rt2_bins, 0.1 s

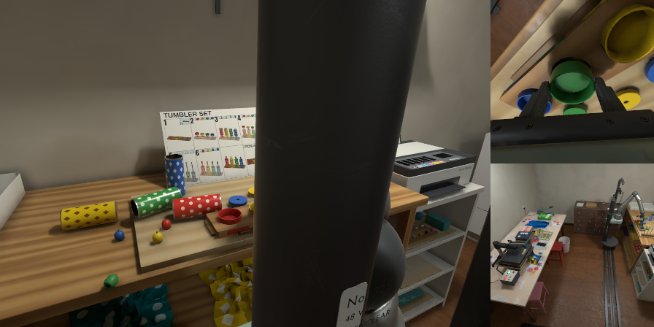R 455 -205 74, 21 -15 -97, 59 81 0, 64. Base. Camera -148 221 419, 86 -40 -33, -42 -91 1

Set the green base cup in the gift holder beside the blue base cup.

0 128 128 123 128 128 128 113 128 128 128
